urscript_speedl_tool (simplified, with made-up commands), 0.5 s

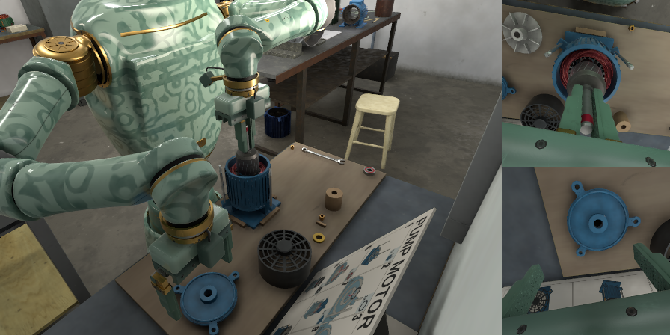R -101 429 301, -1 100 0, 58 1 82, 110. L -30 355 585, 0 100 0, 70 0 71, 11. Base. Camera 553, -3 58 81, 100 5 0

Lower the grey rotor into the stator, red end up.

right: speedl(in_tool([0.000, 0.000, 0.000, 0.00, 0.00, 0.00]), a=5)
right: rq_move(0)
left: speedl(in_tool([0.002, 0.001, 0.029, 0.00, 0.00, 0.00]), a=5)
left: rq_move(254)
set_base([0.000, 0.000, 0.000])
